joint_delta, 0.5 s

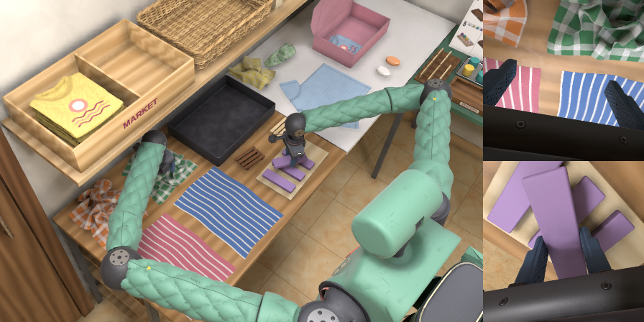R joints 83 69 -99 121 79 -78 -7, 624 -367 886, 0 0 -100, 87 -49 0, 39. L joints 87 27 -96 81 88 -82 55, 895 74 932, 0 0 -100, 0 -100 0, 110. Torso joints 695. Base. Camera -25 700 2474, 39 -46 -80, -73 -68 4

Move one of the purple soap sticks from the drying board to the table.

R496384501512488485491491 L500500500501499501501500 T501 B500500500
